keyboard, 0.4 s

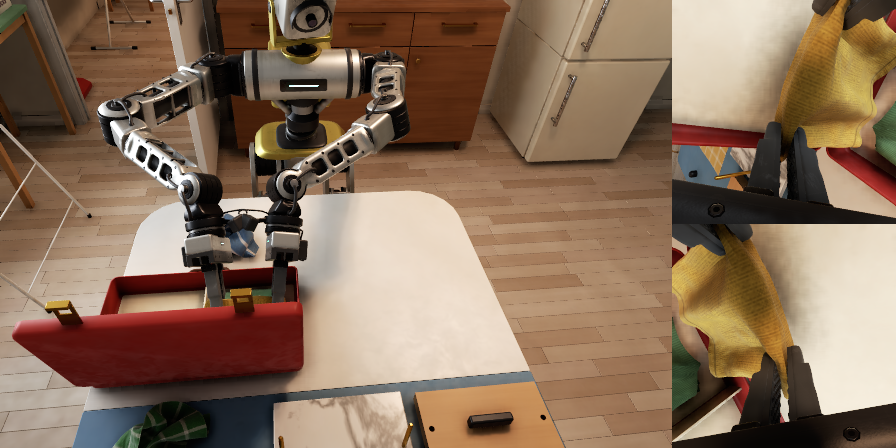R -183 647 472, 20 64 -74, -8 -75 -66, 8. L -82 648 484, -4 64 -77, -21 75 63, 7. Base. Camera 841, 2 68 73, 100 -3 0

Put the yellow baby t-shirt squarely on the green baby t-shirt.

R> f32 s1 x3 L> f32 s1 k1 x3
